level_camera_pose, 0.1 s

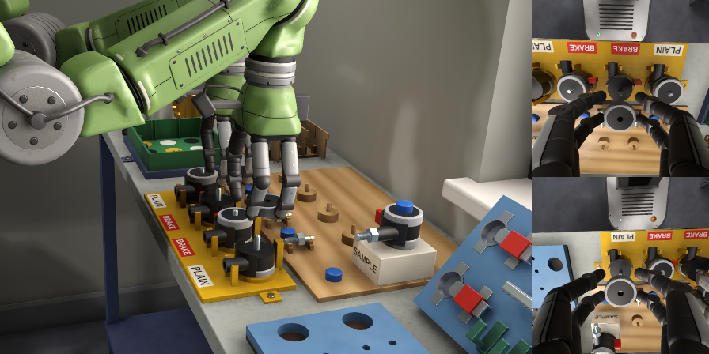R 7 338 801, -4 100 -2, -35 0 93, 40, tips 18 -28 146, 18 28 147, -18 30 147, -18 -30 147. L -39 362 965, 1 100 0, -36 0 93, 40, tips 18 28 147, 18 -28 147, -18 -30 147, -18 30 147. Base. Camera 442, 2 36 93, 100 -5 0
R502585450496600498465500593040t500500500i500500500m500500500r500500500 L490590491501600500464500593040t500500500i500500500m500500500r500500500 B500500500

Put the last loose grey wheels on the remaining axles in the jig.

R499591449495600498465500594040m500488497r500512498 L483592488500600500464500593040t500499499m500515496r500485496
